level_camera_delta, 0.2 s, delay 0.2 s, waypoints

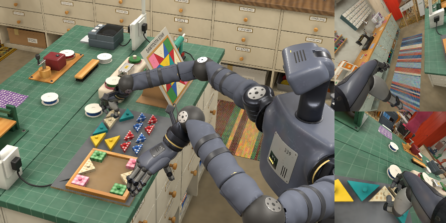R -236 1160 1697, 0 100 0, -73 0 68, 12, tips 18 28 106, 18 66 108, 7 44 74, -10 40 66, -21 39 60. L -35 893 984, 0 100 0, 94 0 35, 96, tips 15 12 123, 21 -106 124, 4 -106 125, -13 -107 122, -28 -104 102. Camera 2064, 1 56 83, 100 -1 0

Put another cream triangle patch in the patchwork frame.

R500516499500500500499t500500500i500499500m500500499r500500500l500500500 L500500500500500500500
